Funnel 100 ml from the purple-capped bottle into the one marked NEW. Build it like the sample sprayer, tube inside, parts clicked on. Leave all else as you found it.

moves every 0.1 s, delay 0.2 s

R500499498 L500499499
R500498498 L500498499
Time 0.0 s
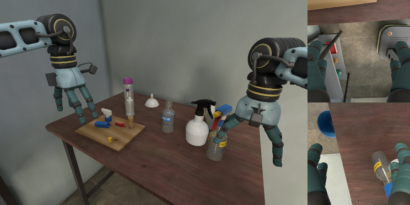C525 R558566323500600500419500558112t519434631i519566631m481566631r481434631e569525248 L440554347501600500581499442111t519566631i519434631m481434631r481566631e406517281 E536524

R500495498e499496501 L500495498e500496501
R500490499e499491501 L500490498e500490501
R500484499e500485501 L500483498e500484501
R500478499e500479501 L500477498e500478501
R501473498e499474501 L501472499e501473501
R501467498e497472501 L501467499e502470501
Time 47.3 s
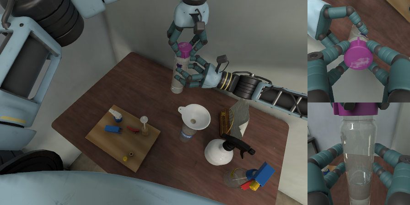C558 R523595342408500539539500592041t519471630i519529631m481529631r481472631e610564261 L523574343501600500400501495023t519519631i519479630m481478630r481520631e452534314 E514558

Lt500504500i500496500m500496500r500504500
Lt499510500i500492500m500492500r500509499
Lt499512500i500491500m500490500r500510499
Lt499508500i500494500r500507500
Lt499502500i500498500m500499500r500502500
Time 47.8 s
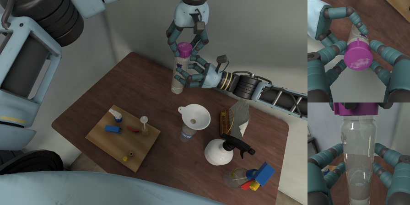C558 R523595343408500539539501592041t519472630i519529631m481529631r481472631e610564261 L523574342501600500400501495038t519527631i519472631m481471631r481527631e452534314 E514558

L498495499
L498487499
L499482499500507500500m500502500
L499482499500519500500
L499487499500535500500
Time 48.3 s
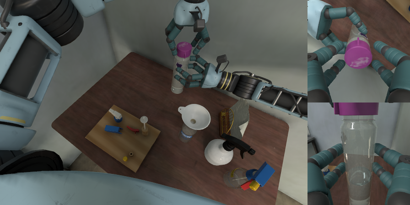C558 R523595343408500539539501592041t519472630i519529631m481529631r481472631e610564261 L522572342501600500400501495046t518531631i519469631m481468631r481531631e452533314 E514558

L499493499500550500500
L499497499501561500500
L499499499501567499500
L499499499501569499500
L498499499500569500500
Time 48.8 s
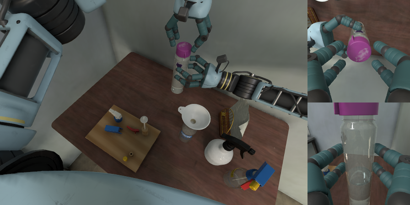C558 R523595343408500539539501592041t519472630i519529631m481529631r481472631e610564261 L522568343501600500413501550046t518531631i519469631m481469631r481531631e453532314 E514558

L499499498500569500500
L499500498501570500500
L499500498501570499500
L498500499501570499500
L498499499500570500500e503498499
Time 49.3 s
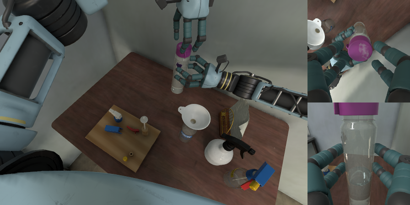C558 R523595343408500539539501592041t519472630i519529631m481529631r481472631e610564261 L523568342501600499490501600046t518531631i519469631m481469631r481531631e453533314 E514558

L499499499501570500500e502494498
L499499499501570500500
L499500498501569499500
L499499498500565499500
L499499499500557499500
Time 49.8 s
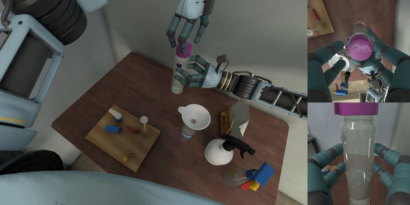C558 R523595343408500539539501592041t519472630i519529631m481529631r481472631e610564261 L522568343500600499576501565046t518531631i519469631m481469631r481531631e454532314 E514558

L499503499500542500500
L499510499501525500500
L499515498
L499517498
L498513499t500495500i500504500m500505500r500495500
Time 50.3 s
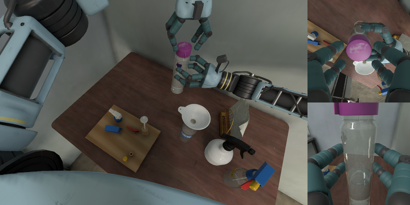C558 R523595343408500539539501592041t519472630i519529631m481529631r481472631e610564261 L523570343500600499600500507046t518531631i519469631m481469631r481531631e454533314 E514558

L499508499
Lt500495500i500505500m500505500r500495500
Lt500495500i500504500m500505500r500495500
Lt500495500i500504500m500505500r500495500
Lt500501500i500504500m500505500r500495500
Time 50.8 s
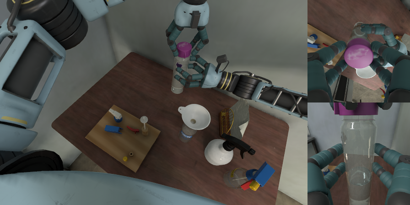C558 R523595343408500539539501592041t519472630i519529631m481529631r481472631e610564261 L523574343500600500600500505037t518526631i519473631m481473631r481527631e453536315 E514558

Rt500532488i500451471 Li500499500m500505500r500495500
Lt500501500i500499500m500499500r500495500
Lt500493498i500509498m500508498r500492498
Lt500482494i500526491m500524490r500476490
Lt500478492i500533486m500532485r500469485
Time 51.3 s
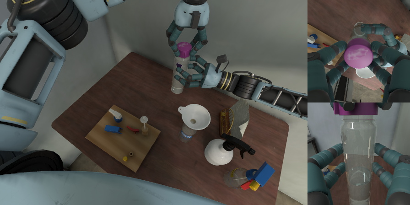C558 R523595343408500539539501592041t519471630i519529631m481529631r481472631e610564261 L523574343500600500600500505036t518526631i519473631m481477631r481521631e453536315 E514558

Lt500476491i500536483m500534482r500466482
L498499499500493500500i500536482
L498499499500480500500t499477491r500468482
L498499499499463500500
L499499499499447500500
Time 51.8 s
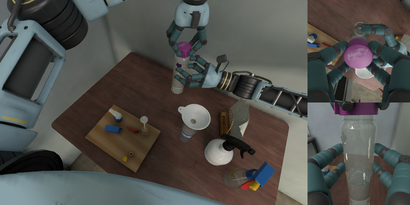C558 R523595343408500539539501592041t519471630i519529631m481529630r481472631e610564261 L522574343500600500600500508029t519522630i519476631m481482630r481518630e453536315 E514558

L499499499499436500500t499474489i500540478m500536479r500465479
L499499498500430500500t499471486i500544474m500539475r500461474
L499499498500428501500t499469484i500546470m500542471r500458470
L499498498500427501500
L498498499500427501500
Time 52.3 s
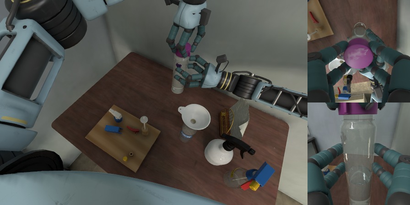C558 R523595342408501539539501592041t519471630i519528631m481529630r481472631e610563261 L523574343501600499566500575029t519522630i519477631m481482630r481517630e452535315 E514558

L498498499500427500500
L498499499500427500500
L498499498500427500500
R500499499499500500500 L498499498500427501500
L498499498500427501500
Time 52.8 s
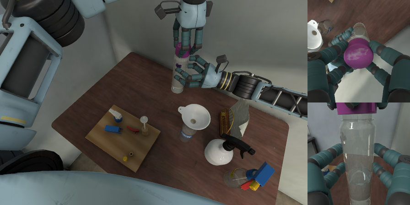C558 R523595342408500538538500592041t519471630i519528631m481529630r481472631e610564261 L523574343501600499473501596029t519522630i519477630m481483630r481517630e452534314 E514558

L498498498500432501500
L499499498500440500500
L499498498500456500500
L499497498500473500500
L498495498
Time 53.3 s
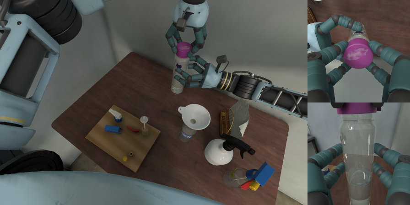C558 R523595342408501538538500592041t519471630i519528631m481529630r481472631e610564261 L523574343501600500407501536029t519522630i519477630m481483630r481517630e452532314 E514558

L498494498
L499494498
L499496498
hold
hold
